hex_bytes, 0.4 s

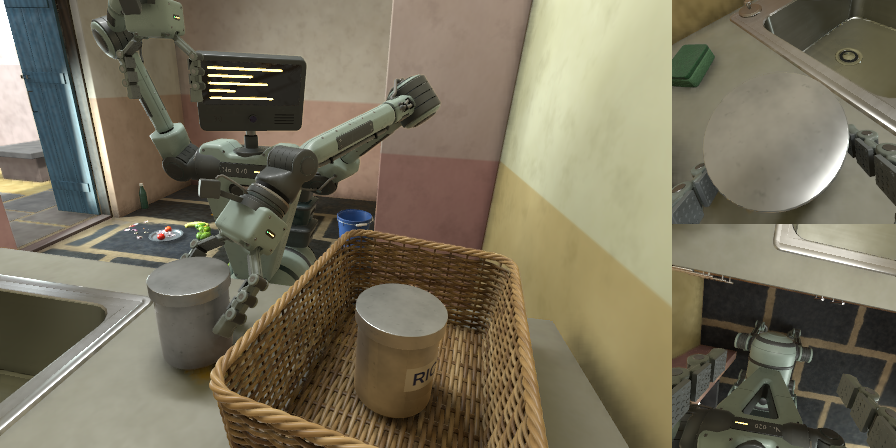R -316 46 712, 0 100 0, -98 0 20, 116. L -176 289 398, -47 71 -52, -75 -1 67, 114. Camera 346, 1 37 93, 100 -4 0

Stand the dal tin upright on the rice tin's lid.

8008008008008008000008017FA83780F80280F540
